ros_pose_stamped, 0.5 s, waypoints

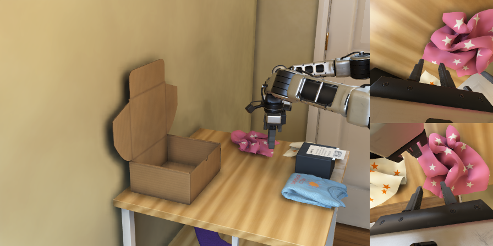R 573 -157 59, -10 33 -94, 95 31 0, 45. L 516 -55 44, 0 0 -100, 59 -81 0, 38. Base. Camera -257 1237 652, 64 -69 -34, -74 -68 0
right_pose: {position: {x: 0.5735, y: -0.1574, z: 0.0591}, orientation: {x: -0.580, y: -0.796, z: -0.104, w: 0.138}}
right_gripper: {position: 0.0450}
left_pose: {position: {x: 0.5157, y: -0.0554, z: 0.0443}, orientation: {x: -0.951, y: -0.311, z: 0.001, w: 0.002}}
left_gripper: {position: 0.0379}
base: {forward: 0.0000, left: 0.0000, turn_left: 0.000}

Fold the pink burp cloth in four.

right_pose: {position: {x: 0.5734, y: -0.1572, z: 0.0589}, orientation: {x: -0.580, y: -0.796, z: -0.104, w: 0.138}}
left_pose: {position: {x: 0.5128, y: -0.0626, z: 0.0132}, orientation: {x: -0.975, y: -0.221, z: 0.001, w: 0.002}}
left_gripper: {position: 0.0380}
base: {forward: 0.0000, left: 0.0001, turn_left: 0.000}
